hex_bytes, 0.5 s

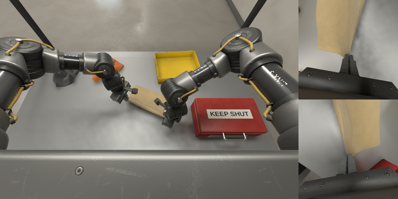R 104 677 257, 2 99 17, 45 -16 88, 2. L -133 676 380, 12 99 12, -45 16 -88, 2. Base. Head 0 61. Camera 741, 0 87 48, 100 0 0

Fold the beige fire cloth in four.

7F765D8D37877F87FDFFF7FA9A38D687A7FD80BFFF800800800800800
